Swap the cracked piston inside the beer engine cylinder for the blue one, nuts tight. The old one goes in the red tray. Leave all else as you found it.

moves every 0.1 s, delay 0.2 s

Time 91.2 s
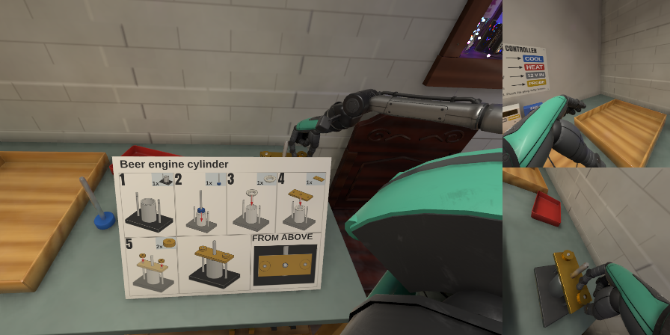C541 R544603387500600500435500576005t498532624i532561625m507543572r490540564l478540558e605532302 L380590271491568573587541473096t515512623i521394624m504394625r487393622l472396602e456608174 E459537

Rt514494500i486505500
Rt509501500i491499500
Rt505508499i497492499
Rt502513498i500487498
Rt499511498i501488498
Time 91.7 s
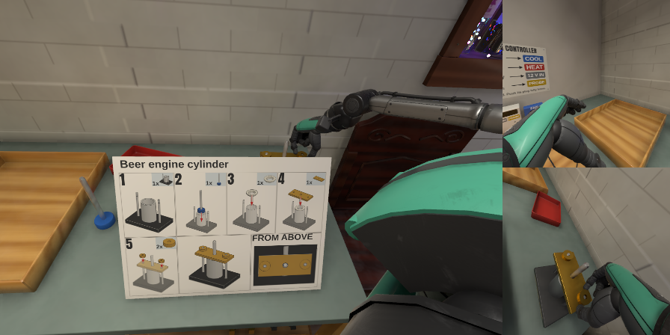C541 R544603387500600500435500576013t514527624i515567625m507543572r490540564l478540558e605532303 L380590271491568573587541473096t515512623i521394624m504394625r487393622l472396602e456608174 E459537

Ri502489498
Rt497510497i503489497
Rt497511497i504489497
Rt497512498i505489497
Rt497513498i505489497
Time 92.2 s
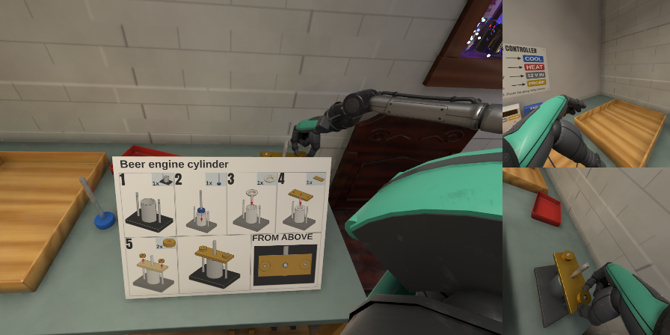C541 R544603387500600500435500576010t511529624i517564625m507543572r490540564l478540558e605532303 L380590271491568573587541473096t515512623i521394624m504394625r487393622l472396602e456608174 E459537

Rt498514498i504488497
Rt499515498i502488497
Ri501488497
Rt498503500i504498500
Rt497500500i505501500
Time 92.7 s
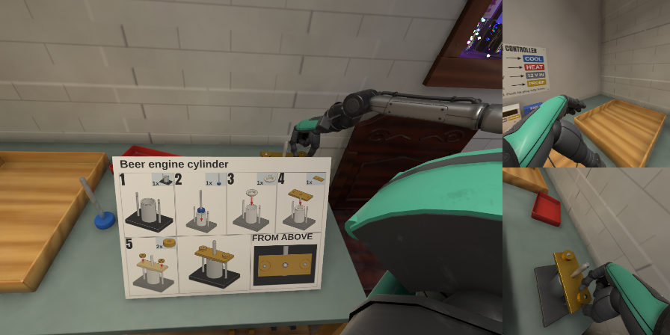C541 R544601390500600500435500576003t502533624i527559625m507543572r490540564l478540558e605530306 L380588276491568573587541473096t515512623i521394624m504394625r487393622l472396602e456606178 E459537

Rt496499500i504503500
Rt499497500i501505500
Rt506494500i495507500
Rt513492500i488508500
Rt516493500i486506500
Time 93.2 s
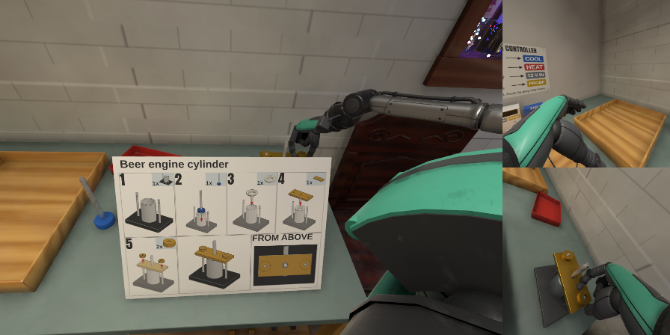C541 R542603386500600500434500576007t498531624i531562625m507543572r490540564l478540558e604532301 L379590269490568573587541473096t515512623i521394624m504394625r487393622l472396602e456608172 E459537

Rt511498500i489502500
Rt506505499i495495499
Rt502511498i499489498
Rt502513498i501487498
Rt499511498
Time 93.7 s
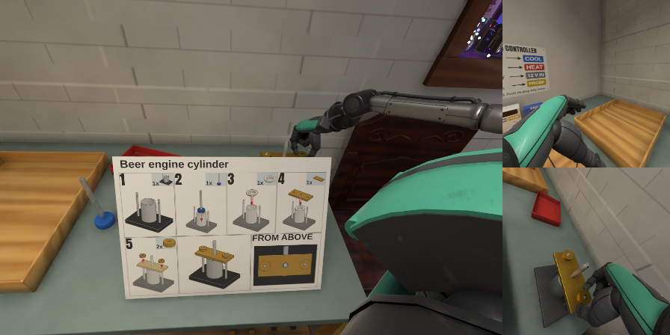C541 R544603387500600500435500576013t515527624i516567625m507543572r490540564l478540558e605532302 L380590271491568573587541473096t515512623i521394624m504394625r487393622l472396602e456608174 E459537

Rt498510498i502490498
Rt497510497i503490497
Rt498511498i504489497
Rt498511498i504489497
Rt498512498i503489497
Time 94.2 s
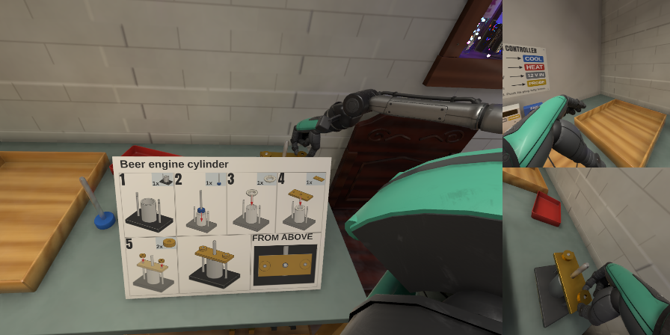C541 R544601391500600500435500576010t512528624i517564625m507543572r490540564l478540558e605530306 L380588276491568573587541473096t515512623i521394624m504394625r487393622l472396602e456606178 E459537

Ri502489497
Rt500513498i502489497
Rt501513498
Rt498500500i503501500
Rt498497500i503505500
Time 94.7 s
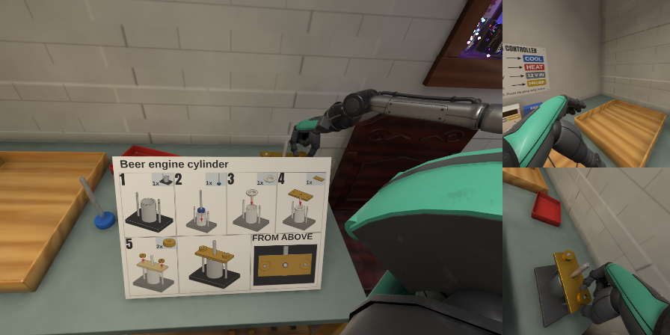C541 R544601390500600500435500576008t506530624i523562625m507543572r490540564l478540558e605530306 L380588276491568573587541473096t515512623i521394624m504394625r487393622l472396602e456606178 E459537

Ri502505500
Rt502496500i498505500
Rt507496500i493504500
Rt510497500i490503500
Rt509499500i491501500
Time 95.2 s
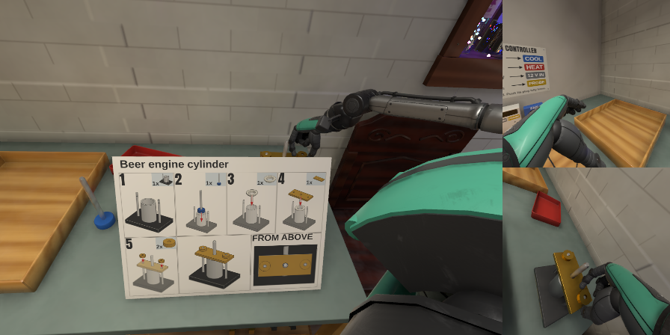C541 R542603386500600500434500576015t506526625i524568625m507543572r490540564l478540558e604532301 L379590269490568573587541473096t515512623i521394624m504394625r487393622l472396602e456608172 E459537

Rt505504499i495496499
Rt503509498i499491498
Rt502513498i501487498
Rt499511498i502489498
hold
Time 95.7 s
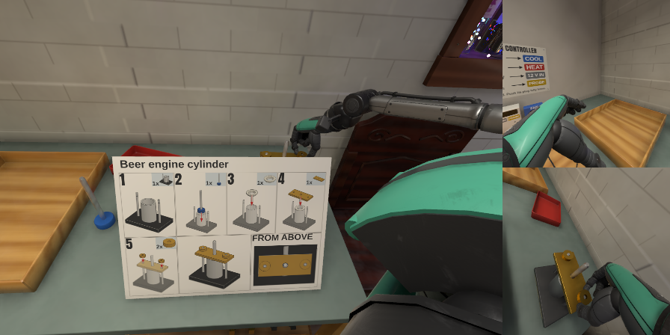C541 R544603387500600500435500576011t515528624i515566624m507543572r490540564l478540558e605532302 L380590271491568573587541473096t515512623i521394624m504394625r487393622l472396602e456608174 E459537

hold
Rt499510497
Ri502490497
hold
hold
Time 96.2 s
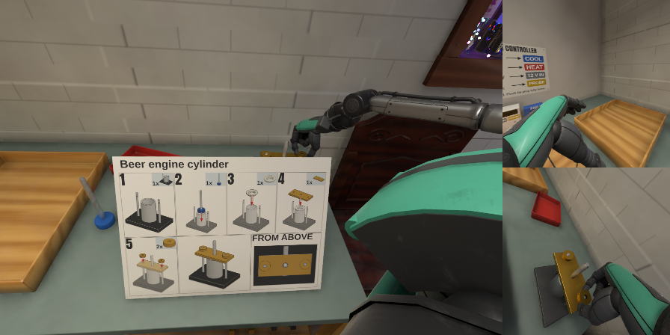C541 R544603387500600500435500576010t513529624i516565625m507543572r490540564l478540558e605532303 L380590271491568573587541473096t515512623i521394624m504394625r487393622l472396602e456608174 E459537

Rt500510498
hold
Rt502509498i501492498
Rt502503499i501498499
Rt500497500i501504500
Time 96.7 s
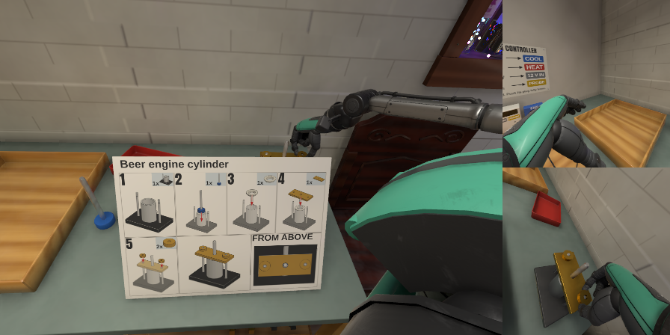C541 R544603387500600500435500576010t511529624i518564625m507543572r490540564l478540558e605532303 L380590271491568573587541473096t515512623i521394624m504394625r487393622l472396602e456608174 E459537

Rt500495500i501505500
Rt501496500i500504500
Rt502497500i498503500
Rt504499500i497501500
Ri497501500
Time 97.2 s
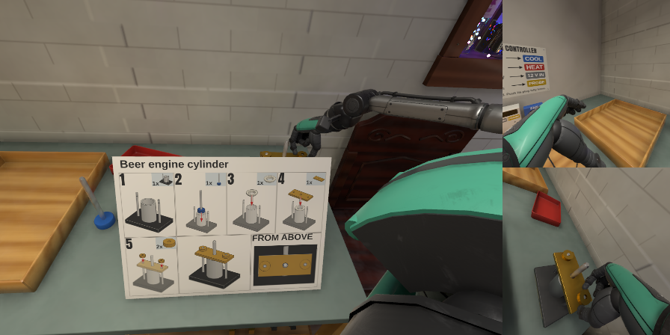C541 R542603386500600500434500576017t512524624i519569625m507543572r490540564l478540558e604532302 L379590269490568573587541473096t515512623i521394624m504394625r487393622l472396602e456608172 E459537

Rt500501500i500500501
Rt500500501i499500500m500500503r500500501l500499501
Ri499500500r500500502l500500501
Rt501500500l500500501
R500498500l501500501
R500497500
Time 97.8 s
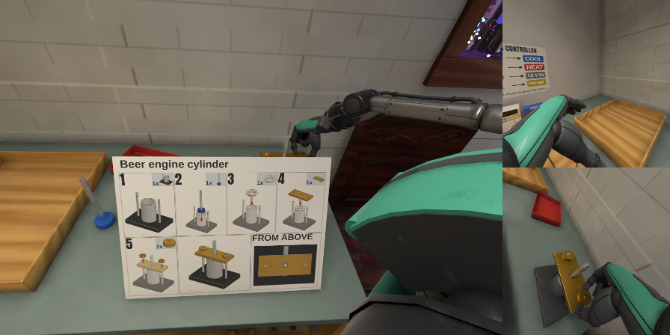C541 R544603387500600500435500576018t514524625i515570625m507543574r490540565l478540558e605532302 L380590271491568573587541473096t515512623i521394624m504394625r487393622l472396602e456608174 E459537

hold
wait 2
Rt500504500i500496500
hold
Rt500504500
Rt500499500i500496500
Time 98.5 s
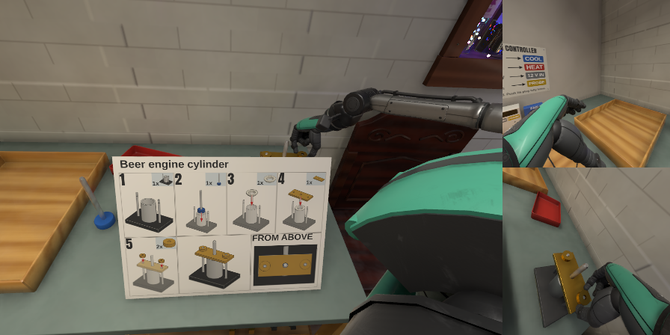C541 R544603387500600500435500576015t515526624i515569625m507543574r490540566l479540559e605532302 L380590271491568573587541473096t515512623i521394624m504394625r487393622l472396602e456608174 E459537

hold
Rt500501500i500501500
Rt501507499i501497499m499501499r500500499
Rt501512498i501492498m500500497r500500497l500500498
Rt501513497i502488497
Rm500500497r500500497l501500497
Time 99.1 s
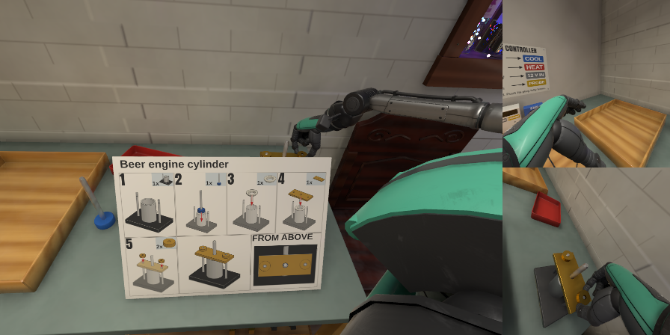C541 R542602386500600500434500576012t515528624i516566625m506544573r490540565l479540559e604532301 L379590269490568573587541473096t515512623i521394624m504394625r487393622l472396602e456608172 E459537

Rt501513497i502488497m500500497r500500497
Rm500500497r500500497l501500498
Rm500500497r500500497l500500498
Rm500500497r500500497l500500498
hold
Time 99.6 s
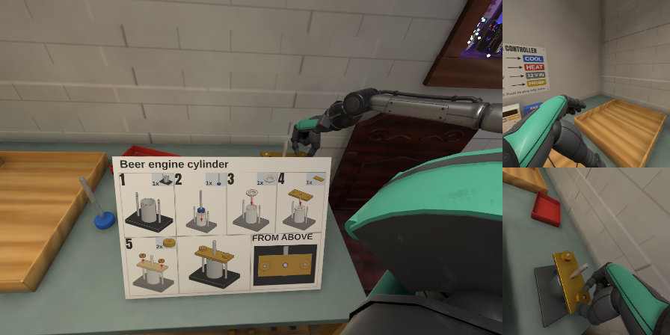C541 R544602387500600500435500576011t515529624i516565625m507543569r490540561l479540556e605532302 L380590271491568573587541473096t515512623i521394624m504394625r487393622l472396602e456608174 E459537

R500498500m500500497r500501497l500501498
R500496500
R500495500
R500495500m500501498r499501499l500501498
R500494500
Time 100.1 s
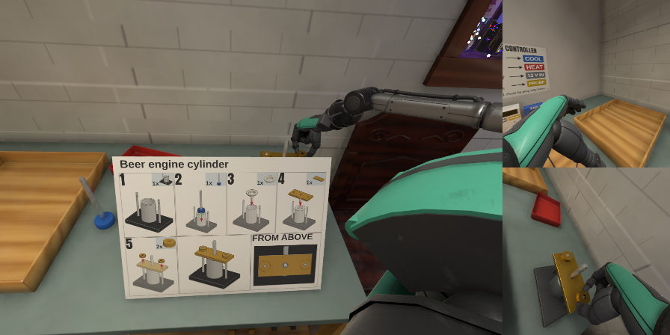C541 R542602386500600500434500576011t515529624i516565625m507543565r490541558l479541553e604532301 L379590269490568573587541473096t515512623i521394624m504394625r487393622l472396602e456608172 E459537

R500494500
R499494500m500501499r500501499
R499494500
hold
R500498500
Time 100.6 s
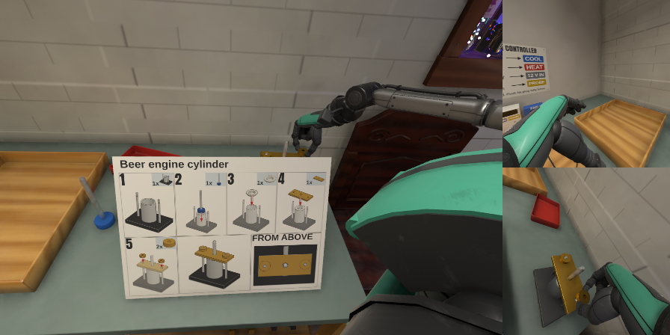C541 R544599387500600500435500576011t515529624i516565625m507545563r490542556l478542551e606531302 L380590271491568573587541473096t515512623i521394624m504394625r487393622l472396602e456608174 E459537

hold
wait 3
R500489500
R500476501
R501464503500501500500
R503463508500502500500
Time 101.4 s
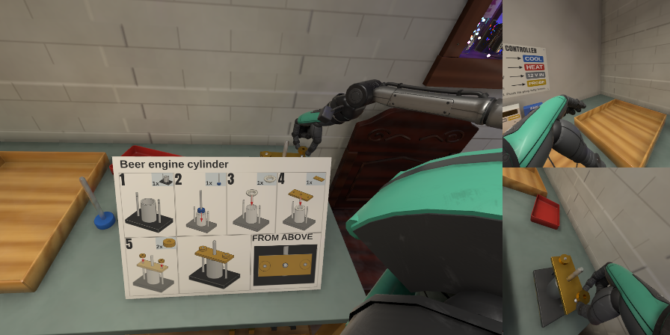C541 R542597386500600500434500576011t516529624i516565625m507545563r490542556l478542551e605531300 L379590269490568573587541473096t515512623i521394624m504394625r487393622l472396602e456608172 E459537

R506483523500506500500
R509510537499509500500
R510527544499510500500
R511532544500510500500
R511535540501510500500
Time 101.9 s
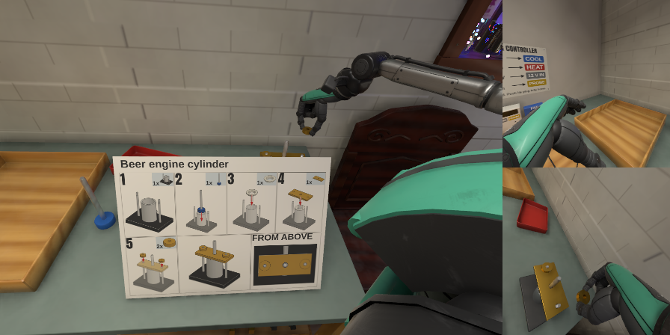C541 R546585400500600500441500581011t516529624i516565625m507545563r490542556l478542551e603530309 L380588276491568573587541473096t515512623i521394624m504394625r487393622l472396602e456606178 E459537

R510537537502509499500
R509541534501508499500
R508542531501508499500
R507543526501507500500
R506543520501505499500
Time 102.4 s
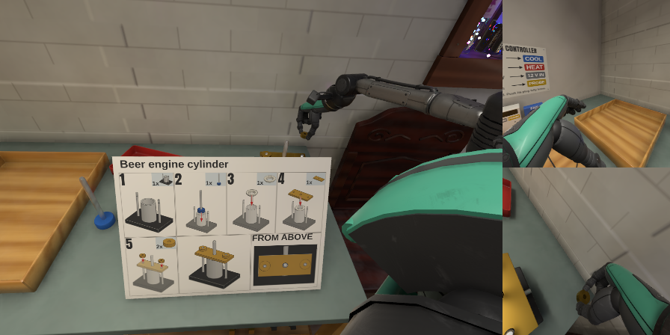C541 R551605416499600499454501589011t516529624i516565625m507545563r490542556l478542551e592540319 L380590271491568573587541473096t515512623i521394624m504394625r487393622l472396602e456608174 E459537

R504541513501503499500
R502538508
R501532504
R501524501501501500500
R501513500
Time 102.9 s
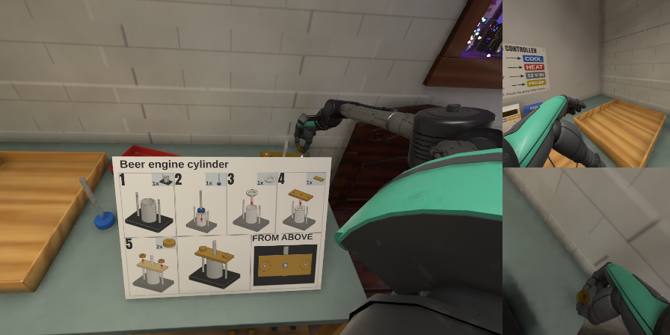C541 R552626424499600499461501592011t516529624i516565625m507545563r490542556l478542551e577550326 L379590269490568573587541473096t515512623i521394624m504394625r487393622l472396602e456608172 E459537

R501505499
hold
hold
hold
R500501500
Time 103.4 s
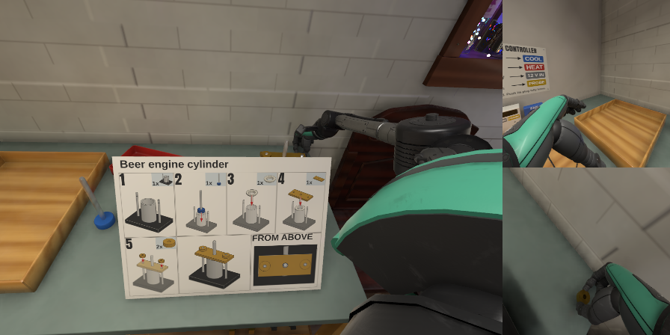C541 R554633426499600500462500593011t516529624i516565625m507545563r490542556l478542551e576554327 L380590271491568573587541473096t515512623i521394624m504394625r487393622l472396602e456608174 E459537

R500503500e497499502
R499504500
R499503501
R500504500
R500499500
R500499500
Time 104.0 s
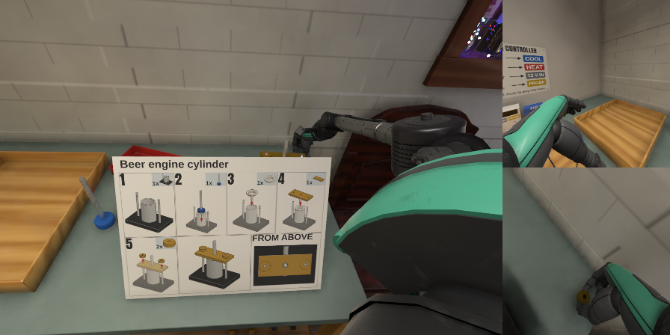C541 R554635426499600500462500593011t516529624i516565625m507545563r490542556l478542551e574554328 L380590271491568573587541473096t515512623i521394624m504394625r487393622l472396602e456608174 E459537

hold
hold
hold
hold
Rt501510497i501490497r500501500
